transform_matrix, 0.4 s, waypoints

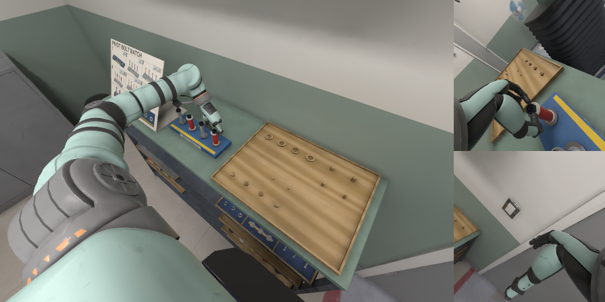R 405 -351 507, 0 0 -100, 100 0 0, 81, tips 13 -10 103, 18 89 104, 3 90 105. L 428 427 89, 0 1 -100, 3 100 1, 13, tips 15 -21 91, 15 -56 92, 6 -37 55. Base. Head 40 47. Camera 99 52 580, 45 44 -78, 64 -76 -6
right matrix: 0.001 1.000 -0.003 0.405 1.000 -0.001 0.001 -0.351 0.001 -0.003 -1.000 0.507; gripper: 0.081; thumb: 0.013 -0.010 0.103; index: 0.018 0.089 0.104; middle: 0.003 0.090 0.105
left matrix: -0.999 0.032 -0.001 0.428 0.032 0.999 0.005 0.427 0.001 0.005 -1.000 0.089; gripper: 0.013; thumb: 0.015 -0.021 0.091; index: 0.015 -0.056 0.092; middle: 0.006 -0.037 0.055
base: 0.000 0.000 0.000
head: 0.702 0.819

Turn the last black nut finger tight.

right matrix: 0.001 1.000 -0.003 0.405 1.000 -0.001 0.000 -0.350 0.000 -0.003 -1.000 0.508
left matrix: -0.760 -0.650 -0.007 0.428 -0.650 0.760 0.010 0.428 -0.001 0.012 -1.000 0.089; index: 0.014 -0.057 0.092; middle: 0.006 -0.037 0.062
